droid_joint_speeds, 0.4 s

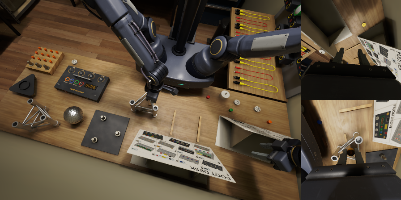R joints -7 32 26 125 -45 46 -18, 326 -69 187, 0 0 -100, 100 -6 0, 24. L joints 22 32 0 72 -11 82 33, 471 400 271, -16 -20 -97, 78 -63 0, 45. Torso joints 579. Base. Camera 629 -29 858, -39 -7 -92, -25 97 3

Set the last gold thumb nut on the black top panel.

[0.72, -0.36, -0.09, 0.04, 0.09, -0.05, -0.92, 1.00, 0.06, 0.70, 0.00, -0.39, 0.10, -0.13, -0.02, 0.59, 0.000, 0.000, 0.000, 0.000]
